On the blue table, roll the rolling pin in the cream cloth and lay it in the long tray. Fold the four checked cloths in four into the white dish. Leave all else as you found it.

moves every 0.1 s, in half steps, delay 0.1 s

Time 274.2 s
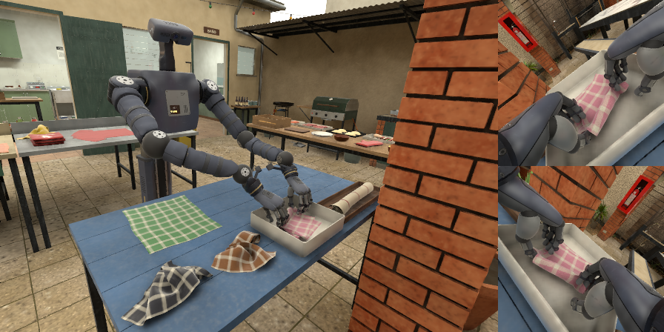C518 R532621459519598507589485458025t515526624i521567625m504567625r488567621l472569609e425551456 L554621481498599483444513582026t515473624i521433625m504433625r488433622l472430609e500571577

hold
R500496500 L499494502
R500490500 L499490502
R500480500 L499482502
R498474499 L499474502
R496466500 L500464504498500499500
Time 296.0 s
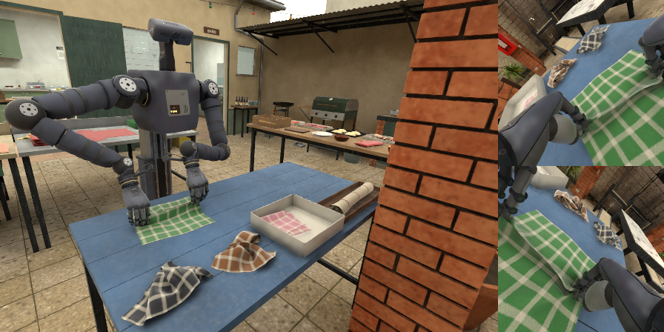C518 R408625454502600499569498427000t516538624i522552626m504552626r487547622l472549609e334529441 L449617484499600500448500586000t514458624i522450626m507450625r487453621l472451609e468590577

R498494499 L500496500
R499488497 L499492502
R499482497 L501490503
R500476500 L501488503
R500474500 L498488504
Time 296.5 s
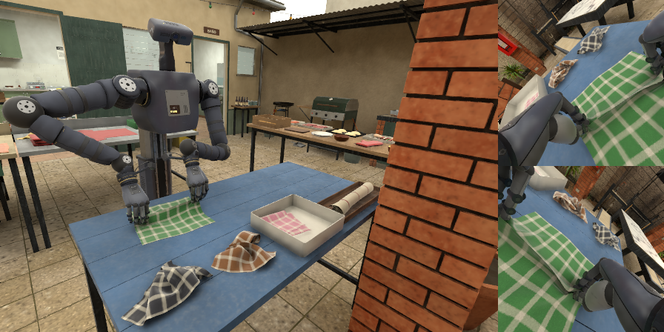C518 R408621454501600499569498427000t516538624i522552626m504552626r487547622l472549609e332526442 L449615484499600500448500585000t514458624i522450626m507450625r487453621l472451609e468589577

R500474500 L499488502
R498474499 L499488502
R498474499 L499488502
R498476499 L498488504
R500476500 L500488504
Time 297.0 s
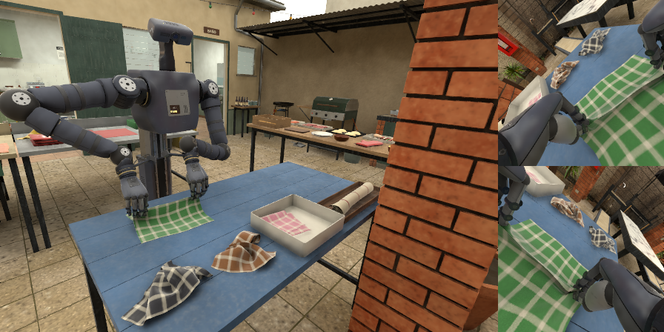C518 R407614454501600499569498427000t516539624i522552626m504552626r487547622l472549609e329521443 L449611485499600500448500586000t514458624i522450626m507450625r487453621l472451609e468589576

R501480498 L501490503
R499484497 L499494502
R498488499 L499496502
R500494500 L500496500
R500498500
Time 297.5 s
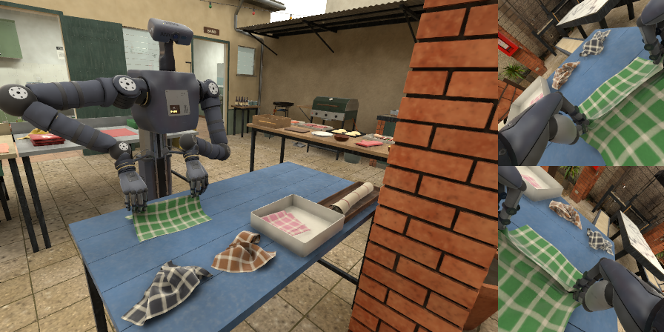C518 R407610453501600499569498427000t516539624i522552626m504552626r487547622l472549609e328518444 L449609485499600500448500585000t514458624i522450626m507450625r487453621l472451609e468589576

hold
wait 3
R503496497 L502496501
R507492494500498500500 L504492500500498500500
R515484491500494500500 L510486498500494500500
R520478489500492500500 L516480498500492500500
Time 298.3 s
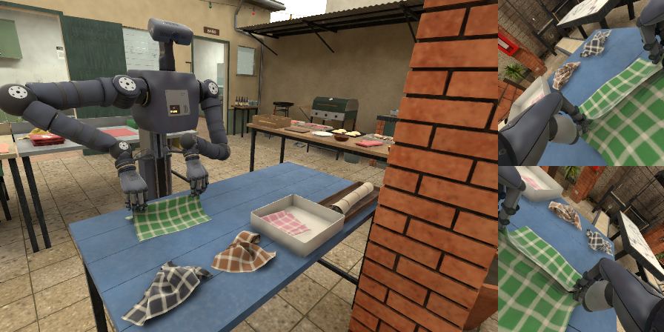C518 R408609453501600499570498428000t516539624i522552626m504552626r487547622l472549609e327518444 L449608485499600500447500585000t514458624i522450626m507450625r487453621l472451609e468589575

R529470484500490500500 L520472498500490500500
R536464481500488500500 L525466498500488500500e510490482
R538462481500488500500 L525464498500486500500e523484477
R540462482500488500500 L524464499501486498500e530480476
R541462485500486500500 L524464504501488498500e526484480
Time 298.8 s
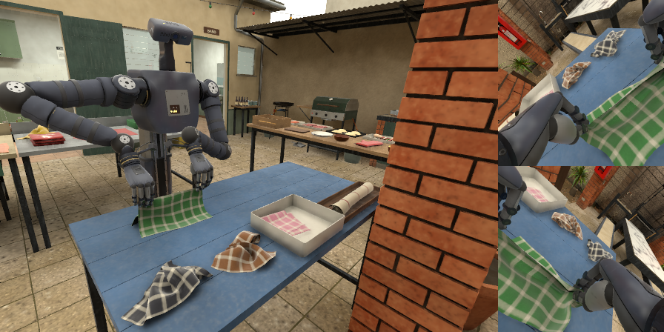C518 R417600448502600499577498436000t516539624i522552626m504552626r487547622l472549609e328517443 L455600484499600500438500578000t514458624i522450626m507451625r487453621l472451609e472585570

R540462487500486500500 L521464507500488500500e525484482
R542462487500486500500m501488493 L520464509500484500500e527480481
R545460486500484500500 L522462509500484500500e521480481
R547458487498484499500 L521460511502484501500e523478482
R545458491498484499500 L519458510500484500500e541466476
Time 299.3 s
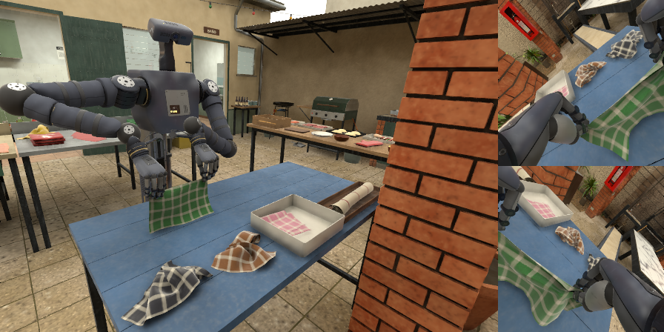C518 R430589444502600500585498447000t516539624i522552626m501551625r487547622l472549609e332518441 L461589486499600499428500569000t515458624i522449626m507451625r487453621l472451609e479580565

R537468494500486500500 L509462504498490499500e592422467
R530476495500490500500 L514476508500492500500e626382469
R527480498500492500500 L521482513504488502500e588406481
R529480499500492500500 L518482514504488502500e541446489
R534476501500488500500 L515478515502488501500e541442491
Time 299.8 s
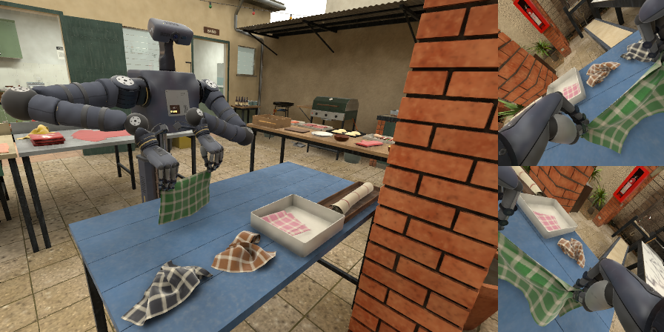C518 R440581443502600500591498458000t516539624i522552626m501551625r487547622l472549609e338521437 L466581489499600500420500560000t515458624i522449626m507451625r487453621l472451609e500559558

R539476506500484500500 L521476518500486500500e549424492
R541482511500484500500 L524482521500482500500e542430498
R543490516498484499500 L524490525502482501500e533442503
R543494522498482499500 L520494530502482501500e530448506
R541496526500480500500 L516494533500482500500e527448507
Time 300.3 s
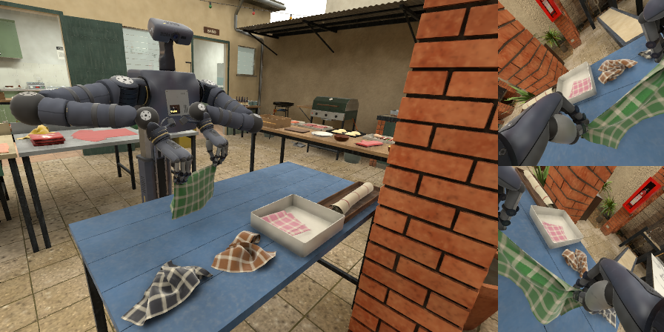C518 R452576446502600499596498473000t516539624i522553626m501551625r487547622l472549609e349524433 L472577495499600499411500546000t515458624i522449626m507451625r487453621l472451609e511542558

R544496529500480500500 L514494539500480500500e524444506
R547498533500482500500 L512496544502480501500e521444507
R547498537500482500500 L510498548502480501500e521448511
R545498537500482500500 L509498550500482500500e515454511
R540498534500484500500 L505498544500484500500e513464510
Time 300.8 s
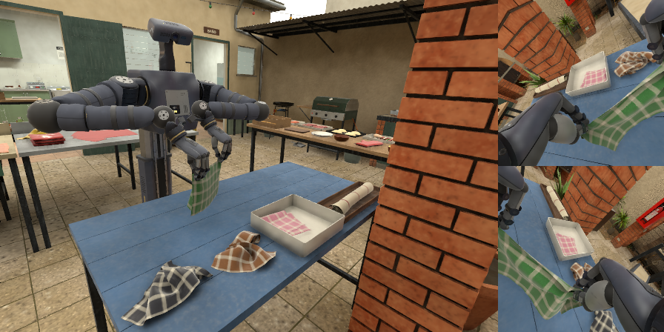C518 R464576456502600500600498491000t516539624i522552626m501551625r487547622l472549609e363528430 L475576507499600499404500529000t515458624i522448626m507451625r487453621l472451609e517528561

R531498528500488500500 L503498534502488501500e509474508
R519498517498492499500 L503500523503492499500e507480505
R511500509498494499500 L503500514503496499500e504482502
L500500506502498501500
R500500500
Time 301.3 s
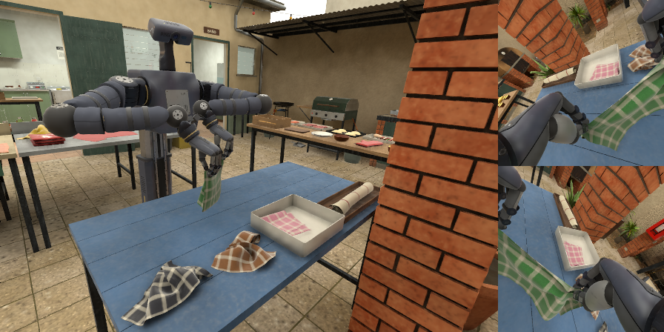C518 R470576460502600500600498499000t516540624i522553626m501551625r487547622l472549609e370530430 L476576513500600499403500523000t516458624i522448626m507451625r487453621l472451609e518522562

hold
hold
hold
hold
hold
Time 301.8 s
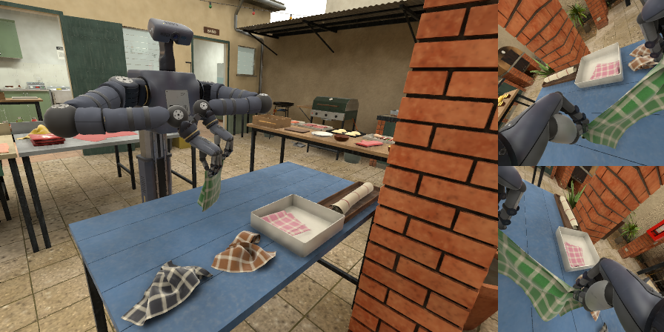C518 R470576461502600500600498499000t516540624i522552626m501551625r487547622l472549609e370530430 L476576513499600500403499522000t516458624i522448626m507451625r487453621l472451609e518522562

hold
hold
hold
R504500502 L505500504e506492507
R508500506 L509500508e507480509
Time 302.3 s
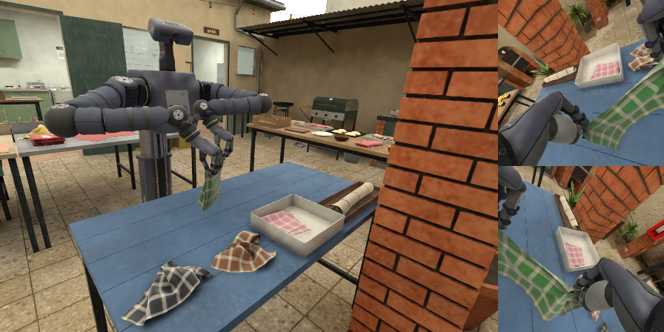C518 R470576461502600500600498499000t516540624i522552626m501551625r487547622l472549609e371530430 L476576513499600500403499522000t516458624i522448626m507451625r487453621l472451609e519522562

R521500513 L519500517e513468521
R530500521 L528500525e518462534
R541500531e551506502 L539500532e523470549
R548500536500498500500e561502504 L547500537500498500500e524484562
R552500537e562506507 L549500538e523490568
